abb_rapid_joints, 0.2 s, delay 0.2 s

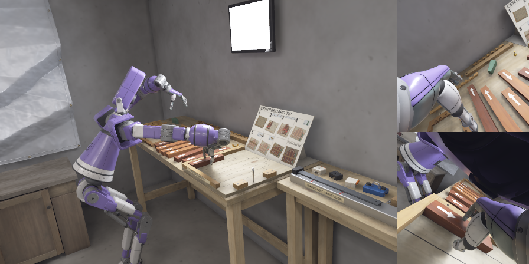R joints 131 67 -118 32 151 -114 -121, 419 -513 50, -2 25 -97, -2 97 26, 35, tips 15 12 124, 15 81 125, 6 43 74, -10 40 66. L joints 148 23 -79 99 82 -98 75, 508 5 266, 0 0 -100, -100 0 0, 96, tips 15 12 123, 21 -106 124, 4 -106 125, -13 -107 122. Torso joints 349. Base. Camera -374 -1965 703, 44 85 -28, 87 -48 -10
T_ROB_R: MoveAbsJ [130.6,66.8,-118.0,31.9,151.1,-114.0,-121.2], vmax, fine, tool0;
T_ROB_R: g_MoveTo 35.0;
T_ROB_R: Set_thumb [14.9,12.4,124.3];
T_ROB_R: Set_index [14.8,81.2,125.0];
T_ROB_R: Set_middle [6.1,43.4,74.3];
T_ROB_R: Set_ring [-10.0,40.1,65.9];
T_ROB_L: MoveAbsJ [148.5,23.0,-78.9,99.4,81.6,-98.3,74.9], vmax, fine, tool0;
T_ROB_L: g_MoveTo 96.0;
T_ROB_L: Set_thumb [15.1,12.0,123.1];
T_ROB_L: Set_index [21.1,-105.7,124.2];
T_ROB_L: Set_middle [4.0,-106.2,125.3];
T_ROB_L: Set_ring [-12.5,-106.9,121.6];
Set_torso [348.6];
Set_base [0.0,0.0,0.0];

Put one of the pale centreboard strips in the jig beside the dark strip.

T_ROB_R: MoveAbsJ [140.8,73.4,-115.8,47.7,145.4,-110.6,-109.8], vmax, fine, tool0;
T_ROB_R: g_MoveTo 33.8;
T_ROB_R: Set_thumb [14.9,12.9,124.3];
T_ROB_R: Set_index [14.8,80.8,125.3];
T_ROB_R: Set_middle [6.1,43.5,73.6];
T_ROB_R: Set_ring [-10.0,40.1,66.0];
Set_base [0.0,-0.1,0.0];
